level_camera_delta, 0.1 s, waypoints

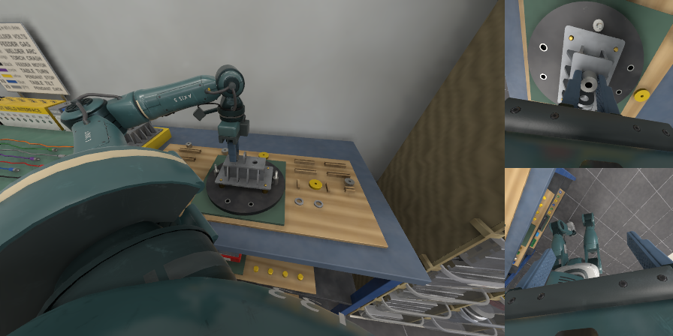R 325 97 -42, 0 100 0, 66 0 -76, 110. L -56 305 427, -2 100 -1, 16 1 99, 23. Base. Head 49 40. Camera 441, 0 64 77, 100 0 0

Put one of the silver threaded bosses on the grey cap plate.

L500505500499501499491 B500500500 E498500
